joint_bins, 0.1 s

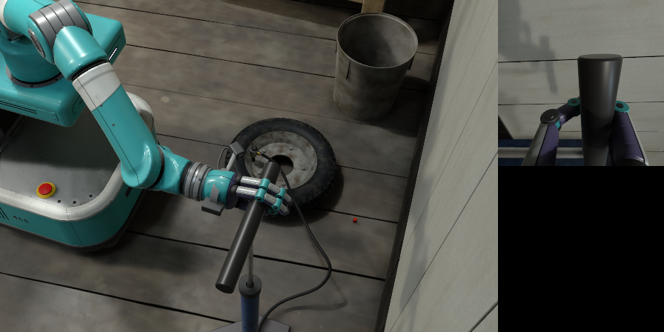R joints 33 58 66 -37 -52 54, 706 -279 702, 100 -1 -2, 2 1 100, 0, tips 0 4 118, 10 10 124, -10 10 124. Torso joints 181. Camera 807 -729 1482, -18 54 -82, 95 32 0

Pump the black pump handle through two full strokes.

128 129 128 129 127 127 1 128 128 128 128 128 128 128 128 128 128
